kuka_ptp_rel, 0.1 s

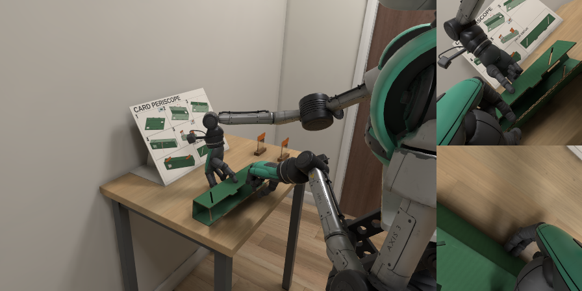R joints 57 13 -51 53 54 -98 39, 489 -99 42, -76 14 -63, 62 -11 -77, 60, tips 14 7 124, 24 82 125, 6 82 125, -10 40 67, -19 35 61. L joints 9 19 -58 121 -28 -64 45, 375 -59 80, 36 -8 -93, -87 34 -36, 4, tips 15 -31 123, 16 -56 124, 7 -44 67, -10 -40 60, -21 -40 55. Torso joints 301. Base. Camera 126 661 530, 43 -82 -38, -88 -47 1

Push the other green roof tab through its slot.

R: GRIP(44.7)
L: PTP_REL {A1 -0.07, A2 -0.02, A3 -0.04, A4 0.00, A5 -0.10, A6 0.00, A7 0.03}
L: GRIP(5.5)
L: SET_ring({ring_x 0.1, ring_y -0.9, ring_z 1.7})
L: SET_little({little_x -0.7, little_y -0.1, little_z 1.3})
